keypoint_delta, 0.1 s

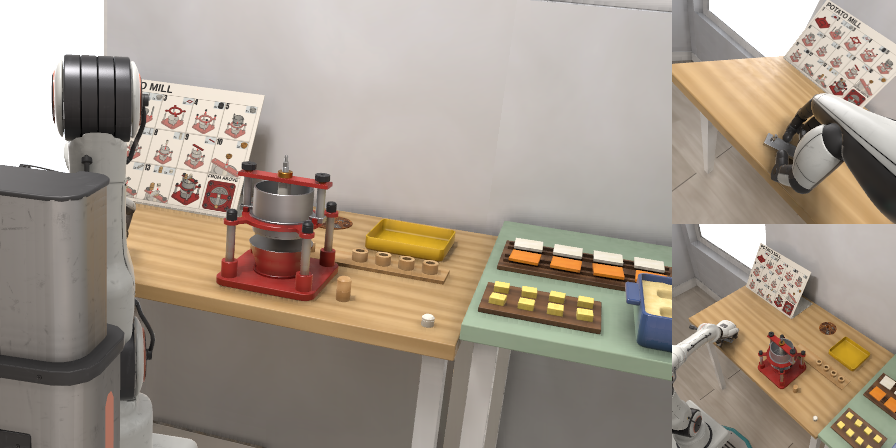R -437 597 1553, -14 99 7, -4 -8 100, 8, tips 24 45 154, 25 85 156, 9 64 89, -15 61 80, -31 60 73. Base. Camera 596, 2 30 95, 100 -8 0

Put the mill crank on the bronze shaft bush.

R501492500499499509500500493t502514494i502487494m500500500r499501499l501500500
